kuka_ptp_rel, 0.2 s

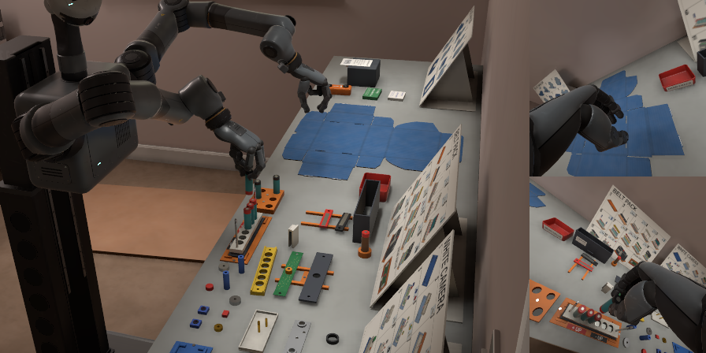R joints 115 50 -98 132 70 -75 117, 469 34 1019, 1 1 -100, 100 -9 1, 9, tips 17 34 123, 25 62 125, 6 58 124, -14 43 57. L joints 87 113 -89 105 -98 56 -136, 523 455 1023, 1 0 -100, -89 -46 -1, 24, tips 17 -27 124, 25 -67 125, 6 -67 124, -13 -40 67. Torso joints 613. Base. Camera 984 -1344 1789, -29 83 -47, 95 31 -3

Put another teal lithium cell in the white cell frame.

R: PTP_REL {A1 -1.40, A2 2.83, A3 -1.72, A4 2.72, A5 -2.42, A6 -0.36, A7 1.51}
R: GRIP(0.0)
L: PTP_REL {A1 0.01, A2 -0.06, A3 0.00, A4 -0.11, A5 0.05, A6 0.02, A7 -0.06}
L: GRIP(24.1)
